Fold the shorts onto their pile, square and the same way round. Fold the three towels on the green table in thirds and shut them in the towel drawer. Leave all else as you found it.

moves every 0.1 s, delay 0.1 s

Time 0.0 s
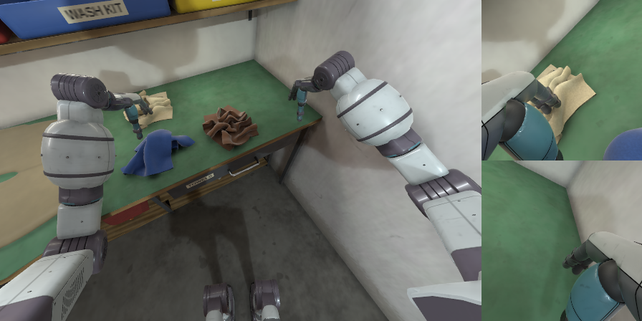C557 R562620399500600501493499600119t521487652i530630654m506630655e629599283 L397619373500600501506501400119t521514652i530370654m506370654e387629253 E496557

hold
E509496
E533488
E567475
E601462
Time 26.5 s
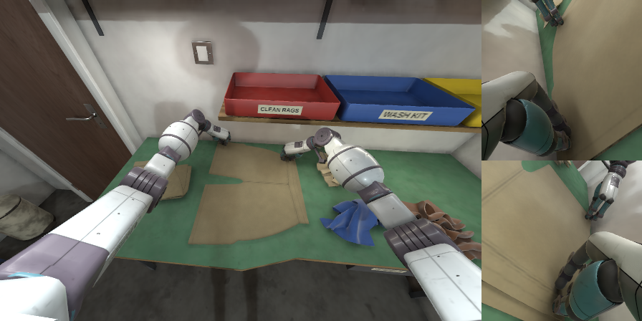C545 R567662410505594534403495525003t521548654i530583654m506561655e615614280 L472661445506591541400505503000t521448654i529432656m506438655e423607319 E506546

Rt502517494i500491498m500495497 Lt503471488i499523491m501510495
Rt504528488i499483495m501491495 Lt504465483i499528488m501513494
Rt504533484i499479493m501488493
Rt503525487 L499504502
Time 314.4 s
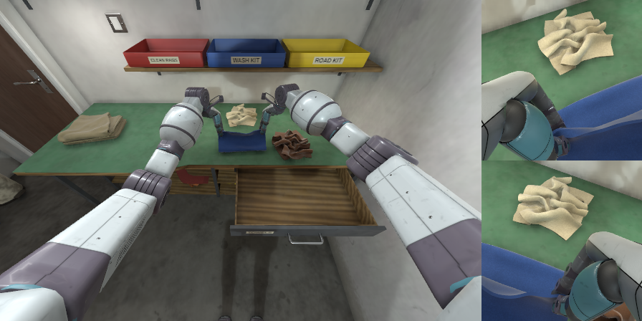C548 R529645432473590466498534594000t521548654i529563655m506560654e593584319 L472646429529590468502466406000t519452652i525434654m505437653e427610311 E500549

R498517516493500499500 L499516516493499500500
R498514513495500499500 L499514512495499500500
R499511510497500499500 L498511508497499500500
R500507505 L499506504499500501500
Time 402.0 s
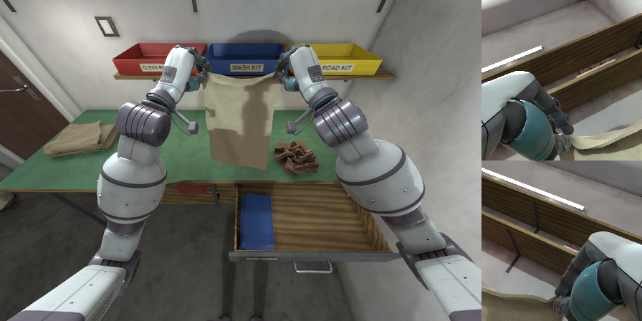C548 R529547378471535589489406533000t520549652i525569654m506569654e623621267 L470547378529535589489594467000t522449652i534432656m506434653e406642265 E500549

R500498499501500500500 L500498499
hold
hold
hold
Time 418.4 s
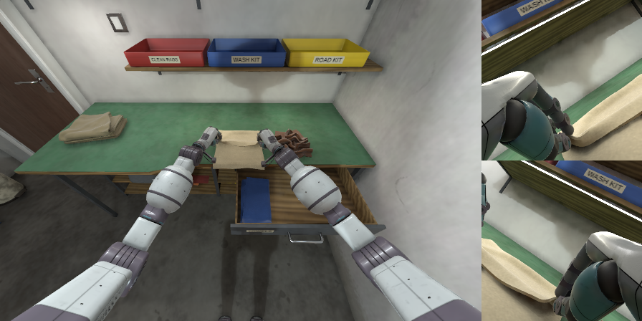C548 R526655420479574564477433570000t520548652i525568654m506567654e600637267 L466655426521574564478567429000t522449652i534432656m507434653e410643266 E500549

hold
hold
hold
L500500500
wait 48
L500500499
R501501498 L500499495501501500500
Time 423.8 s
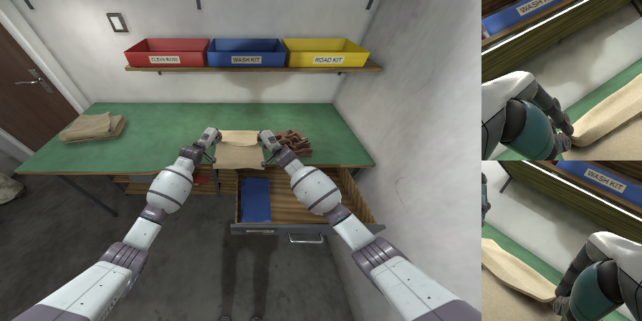C548 R526655420479574564477433570000t520548652i525568654m506568654e600637267 L466655426521574564478567429000t522449652i534432656m507434653e410643266 E500549

R501502497 L499498492
R500503496501500500500 L499499490501500500500
R500503497 L500500491502500499500
R501504497501500500500 L500506492
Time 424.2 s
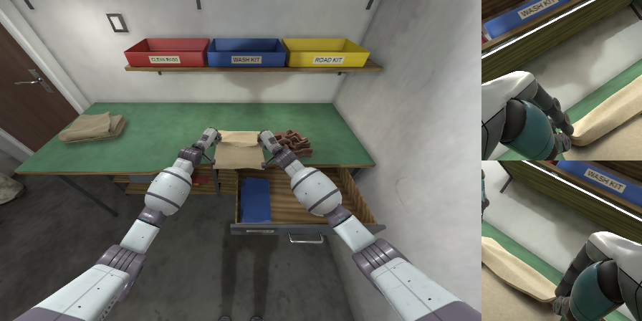C548 R526655419479574564477432570000t520548652i525568654m506568654e600638266 L465654423521573565477568430000t522449652i534432656m507434653e409644264 E500549

R502504498501500501500 L499508494
L500507496501500500500
R500502500501500500500 L500503498
hold
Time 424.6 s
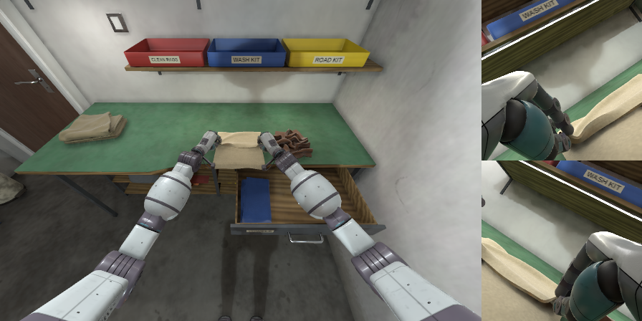C548 R527657418478573565478431569000t520548652i525568654m506568654e600639264 L465657421522572566478569432000t522449652i534432656m507434653e408645260 E500549

hold
hold
R500499501t505528488i503480492m501491496 L500499501t503472487i495523489m500507496
R500498502t504515494i503490496m500499498 L501498502t502486494i496511494m500499499
R499497502t502496500i503505500m500509500 L501497503t501506500i497493499m499489501
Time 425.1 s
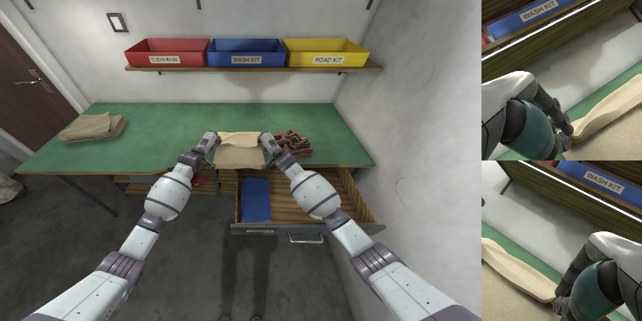C548 R527657418479572566477431569000t520548652i525568654m506568654e599639264 L465657421522572566478570432000t521449652i533432656m506434653e409645260 E500549

R499498502t501487502i503513501m500514501 L501498503t502517502i500485501m500485502
R499497502t501484502i503515501m500513501 L501498502t502519502i499487499m500486502
R499498502t500487501i502511501m500508501 L501498502t500515502m500492501
R500498502t500496500i501503500m500502500 Lt500505500i500498499m500498500
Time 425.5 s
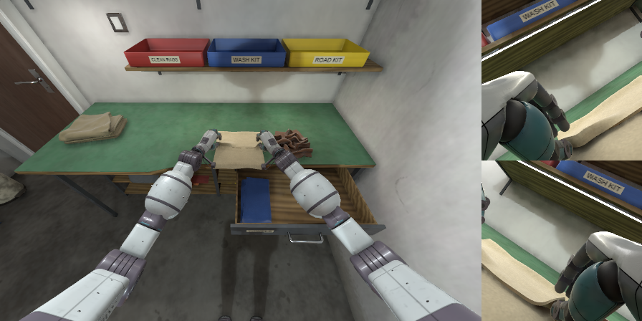C548 R526656419479572566477431569021t521538653i529579654m506580654e599639265 L466656422522572566478570432021t522461653i530420656m506420654e409645261 E500549

R500499501m500499500
Lt500499500i500501500
hold
R500500500
hold
R500499499t500498500i500502500m500502500 L500499499t500502500i500498500m500498500
R501495494t500495500i500505500m500505500 L499495494t500505500i500495500m500495500
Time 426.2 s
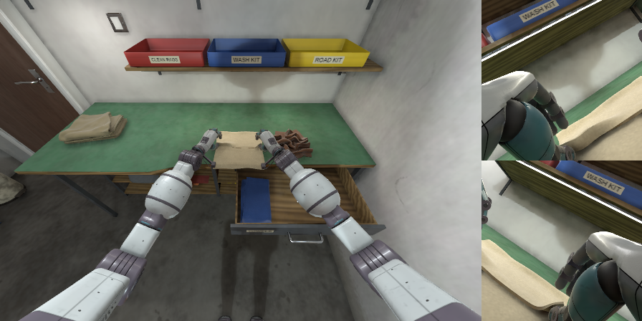C548 R526655420479572566477431569027t521534653i530582654m506582655e599638265 L466655422522572566478570432028t522466653i530418654m506418655e409645262 E500549

R502490487t500493500i500507500m500507500 L498490487t500507500i500493500m500493500
R502486480500501501500i500505500 L498485480500500499500t500505500i500495500
R501484476500501502500 L499484475500499497500
R500485475500503505500 L500485473499497494500
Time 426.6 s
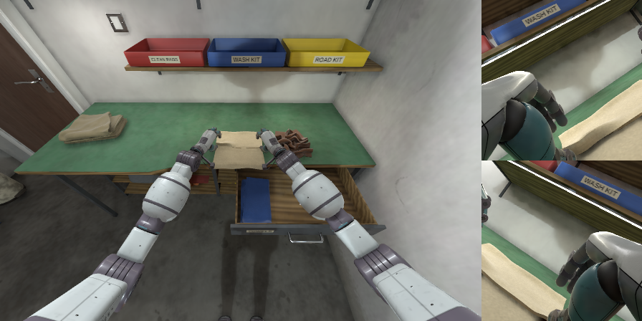C548 R527652415479572566478431569040t521528653i530588654m506588655e601639261 L465652417522572566478570432040t521472653i530412654m506412655e408646257 E500549

R500488476499505509500 L501489474499495492500
R499492476499506510500 L501491475499494490500
R499493477500506510500 L501493474500494490500
R499497475500505508500 L501496472500495492500
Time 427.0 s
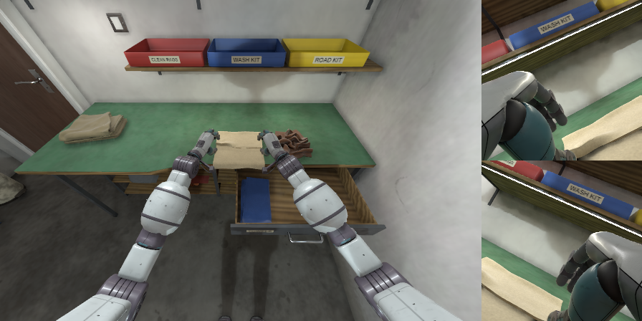C548 R527646404475570567490430570041t521527653i530589655m506589655e598645250 L465646406526570567490571430041t521473653i530411654m506411655e415652245 E500549

R499499473501504505500 L501499471501496495500
R499502471502502502500 L501502469502498497500
R498504471502501501500 L502504468502499499500
R498505473503500500500 L502506470502499500500
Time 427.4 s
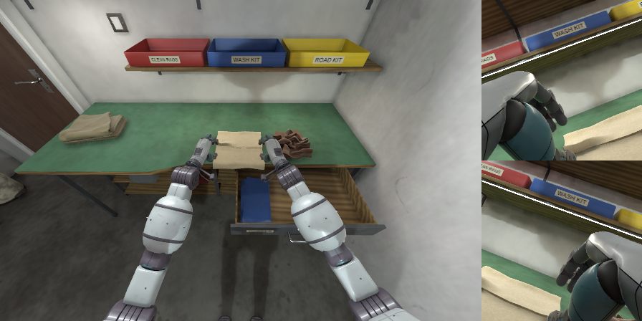C548 R526645393472567569499428570041t521527653i530589655m506589655e592652236 L466645394528567569500572430041t521473653i530411654m506411655e423657231 E500549

R498506475 L502506474502500500500
R499507480502500500500 L502507480502500500500
R499505487 L501505486
R499504494 L501504493
